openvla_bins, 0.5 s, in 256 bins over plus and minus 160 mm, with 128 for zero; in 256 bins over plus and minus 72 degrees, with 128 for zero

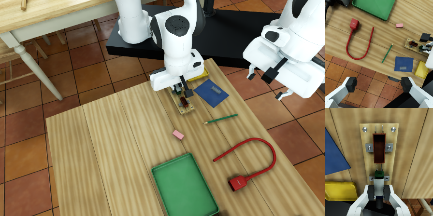R 58 -88 846, 6 51 86, -92 35 -15, 16. L 290 -65 611, -30 68 67, -70 -63 33, 80. Camera 737, -6 -51 -86

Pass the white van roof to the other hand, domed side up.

128 129 130 128 127 128 39 128 128 128 128 128 128 255
